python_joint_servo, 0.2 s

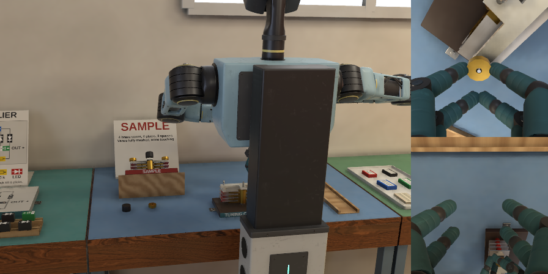R joints 61 76 -78 133 -103 79 56, 344 -241 158, 0 9 -100, -100 -1 0, 50, tips 18 -33 131, 19 33 131, -19 33 131, -19 -33 131. L joints 66 8 -98 107 -120 84 142, 302 -70 99, 6 -6 -100, 77 64 0, 20, tips 19 17 131, 19 -19 131, -19 -7 126, -19 6 127. Torso joints 757. Base. Camera -1187 434 666, 95 -19 -26, -19 -98 2
right.servo_j([1.061, 1.330, -1.356, 2.318, -1.806, 1.371, 0.979])
right.gripper.move(0.050)
right.move_thumb(0.018, -0.033, 0.131)
right.move_index(0.019, 0.033, 0.131)
right.move_middle(-0.019, 0.033, 0.131)
right.move_ring(-0.019, -0.033, 0.131)
left.servo_j([1.155, 0.144, -1.707, 1.868, -2.092, 1.463, 2.470])
left.gripper.move(0.020)
left.move_thumb(0.019, 0.017, 0.131)
left.move_index(0.019, -0.019, 0.131)
left.move_middle(-0.019, -0.007, 0.126)
left.move_ring(-0.019, 0.006, 0.127)
torso.move(0.757)
base.move(0.000, 0.000, 0.000)

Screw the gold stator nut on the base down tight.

right.servo_j([1.061, 1.331, -1.356, 2.321, -1.807, 1.372, 0.981])
left.servo_j([1.217, 0.136, -1.754, 1.872, -2.012, 1.387, 1.951])
left.gripper.move(0.005)
left.move_thumb(0.019, 0.001, 0.124)
left.move_index(0.019, 0.005, 0.121)
left.move_middle(-0.019, 0.003, 0.122)
left.move_ring(-0.019, -0.004, 0.122)
